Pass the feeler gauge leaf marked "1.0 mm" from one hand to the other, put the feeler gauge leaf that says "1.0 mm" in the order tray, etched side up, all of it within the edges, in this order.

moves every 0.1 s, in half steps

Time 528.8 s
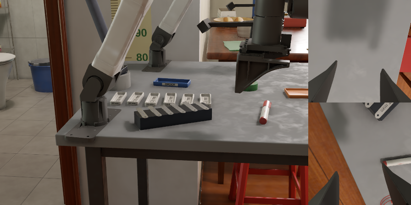C518 R544565465497600501526499596075 L583569608499600500526501597075

hold
R499500498500498500500 L494500490498502500500
R495498497500494498500 L486500476497504497495
R488498497501490496500 L472502456493510494500
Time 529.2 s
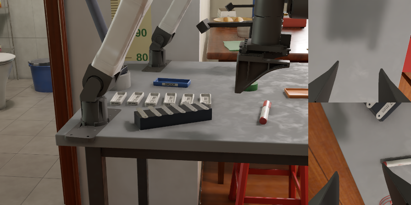C518 R544565465498600502524499597075 L581569605499600498528502596070

R483498496501488494500 L459500434490516489495
R479496493502482492500 L451498417489520487500
R476494490502476492500 L445500409487522486496
R469494490502472490500 L439502406487522486500
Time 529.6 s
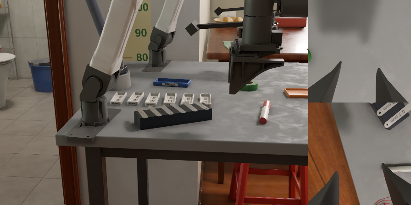C518 R539564463501600503510497599075 L571570588507599490542506591061

R466496489503470488500 L438504410487522486495
R464496489503470488500 L439506406487524486500
R466496487503470488500 L443508407487524486496
R468496490503468488500 L444506403487524486500
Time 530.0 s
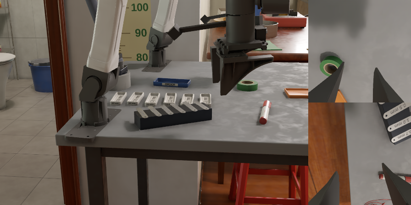C518 R532564461508600506489495599075 L560571569513597481556509582052

R465498491503468488500 L442504403487524486495
R465498493503468488500 L443504401487524486500
R463498493503468488500 L445506401487524486496
R463498493503468488500 L444508403487524486500
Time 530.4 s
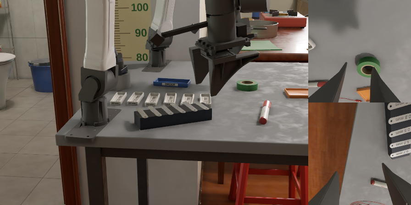C518 R525563459513599510467495594075 L549572549519593469570510570043

R465498493502468490500 L441508407489524487495
R465498493502468490500 L441506407489524487500
R463498493505468489500 L439504400487524486496
R461498492505470489500 L441504400487524486500
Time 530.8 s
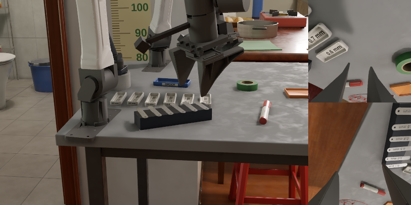C518 R518563457517597515447496585075 L537573530521588458582508557034

R462498494502470490500 L442504405487526486495
R464498495502470490500 L440506404487526484500
R467496494504470491500 L435506405487526484496
R470496495504474493500 L435506405487524486500
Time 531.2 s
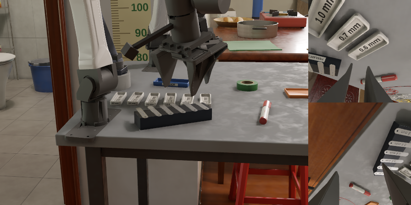C518 R511562455519596521431498572075 L525574511521582447591503541025

R476496498502478492500 L441504407488524489500
R482496499501484494500 L454502422490520489500
R484496498503490497500 L466500440494514492500
R490498499502494499500 L480502466497508495500
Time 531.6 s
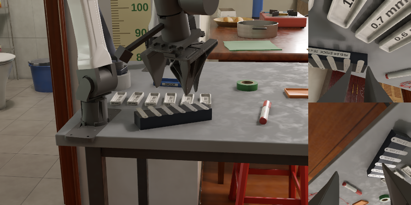C518 R508562455520595524424500565075 L517574497519578440595500530025

L492502483
hold
hold
L499502498499500498500
L495502495494498499500
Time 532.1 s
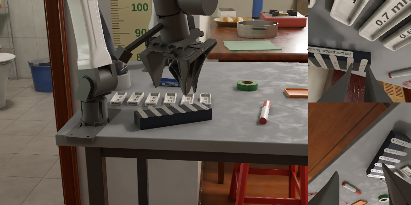C518 R508562455520595523424500565075 L517574496519577439596500529025

L490500491487496501500
L482496489479496503500
L479490484471496501500
L484492483473498499500
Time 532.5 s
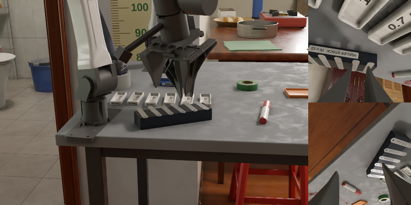C518 R508562454520595523424500565075 L514575494520570431595504531025

L490500483482498499500
L499514487
L504522491
L500526492500500500500
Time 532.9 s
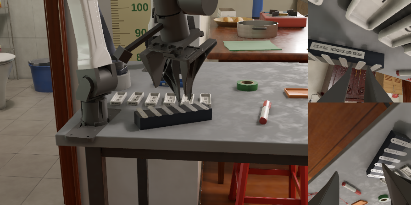C518 R508562454520595523424500565075 L513576491520563425595507532025

L499524496
L500518500
hold
hold
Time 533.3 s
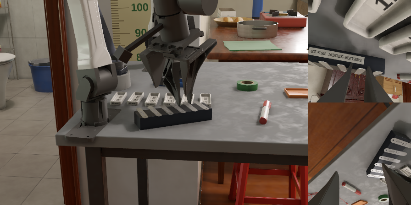C518 R508562454520595523424500565075 L513578491520564426595506532025

L500506500500500500484
hold
hold
hold
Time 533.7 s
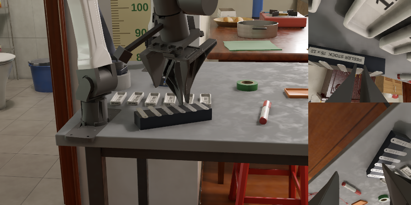C518 R508562454520595523424500565075 L513578491520564426595506531012

L501506502502500500497
L501506502502500500497
L500508502502500500505
hold
L500506502
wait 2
L501496502
R499498506502498499500 L499484504500498500500
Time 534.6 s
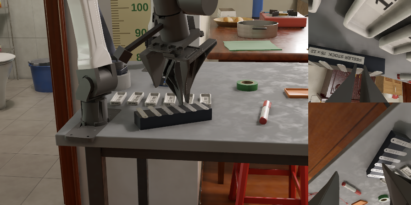C518 R508562455520595524424500565075 L513578491520564426595506532012

R503498521502492499500 L496466509498496500500
R506500543504482499494 L498450516498492501500
R507502570511472499500 L494446531498488501500
R505504592515462500495 L491456551500486502500
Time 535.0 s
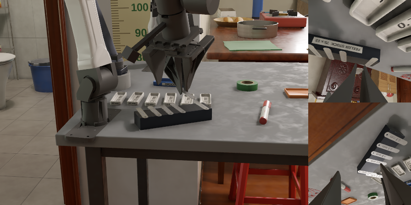C518 R509562464517594531415498553065 L512571496524564427593507537012

R505504611516456500500 L492470570500488502500
R505502619516456500495 L493480583498488501500
R508504622516454500500 L491490593498490501500
R508508622518452501496 L488494596500492502500
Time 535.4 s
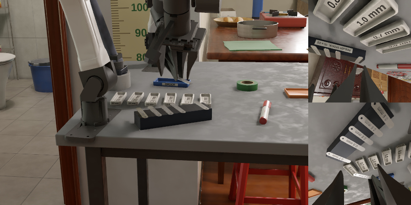C518 R511563488505589545403494523056 L510568513529564429590508544012

R511508618518452501500 L488494596500492502500
R513508617517454498495 L486494595500492500500
R513504617517452498500 L486494595500492500500
R511500618517450498495 L488496596500492502500
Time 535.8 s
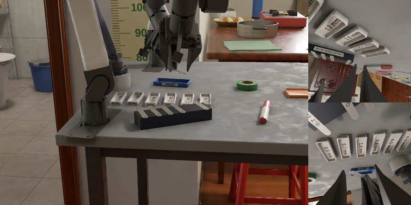C518 R514564511489583554401494489046 L507566531532565431587509548012

R509500620517450498500 L488498594500490502500
R506504621517448496496 L486500594501492502500
R509504618517450498500 L484502587502494500500
R511502610517456498500 L486504579500494500500
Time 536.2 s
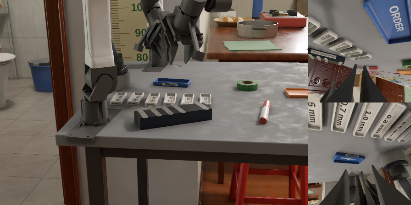C518 R516565534472577557410499456042 L504566549534566433584510553012

R509500585513466499500 L489504561500494500500
R502500558508476500500 L496502540
R500500531 L499500520
R500500515502494500500 L499500510500500500500
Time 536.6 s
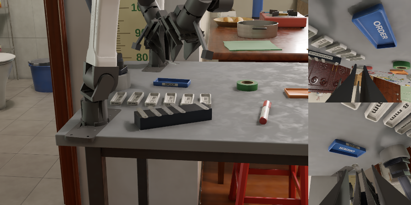C518 R516565544464575556417501445042 L502567556536566434583510555012

hold
hold
R499506510503500503495
R496512517504500507487
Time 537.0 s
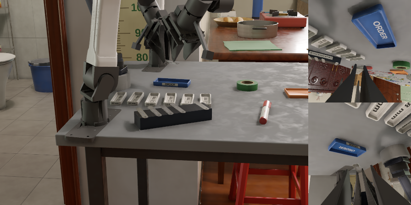C518 R516565545463574557417502444029 L502567556536566433583510555012

R491520527508500510500
R486524531507500512500
R484524531506500510500
R487518526504500507500
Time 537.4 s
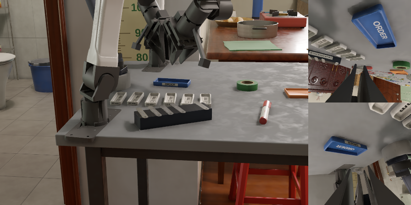C518 R514569551459569560417499444029 L502567556536566433583510555012

R489512518
R491508510
hold
R497504503
hold
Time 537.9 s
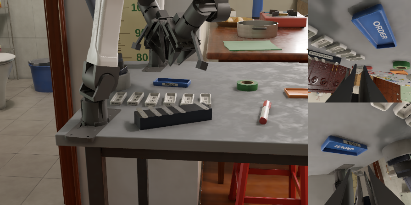C518 R513570553458568560417499444029 L502567556536566433583510555012

R498502501500500502481
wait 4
R498502501500500502497
R498502501500500502497
R496502501500500502497
R496502501500500502497
R496502501500500502497
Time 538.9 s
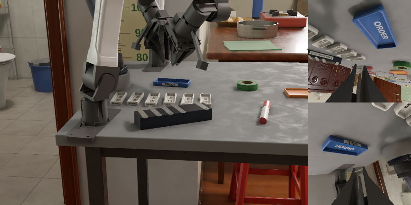C518 R513570553459568560417499444012 L502566555535566433583511554012

R496504501500500502497 L503502503500498500518
R498504501500500502497
R498502501500500502497
R496502501500500502497 L500500502
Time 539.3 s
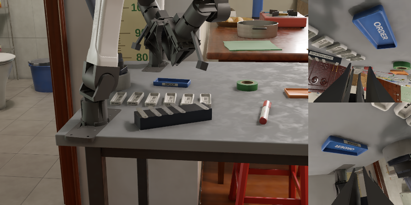C518 R513570553459568560417499444012 L502567556535566433583511555030

R498502501500500500497 L496498509
R498502501500500502497 L488496524
R499502504500496500497 L478486546501496502517
R502506509499490498497 L469468573499492504500
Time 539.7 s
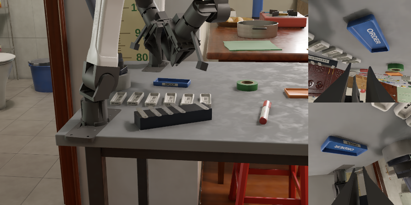C518 R513570553458568559418499443012 L502568559537568437582508557041

R500500500500502500497 L501498496498500500540
R499498496500506502497 L499498496498500500526
hold
L500498500
R500498502502500500497
R500498502502500500497 L498498501500500500500
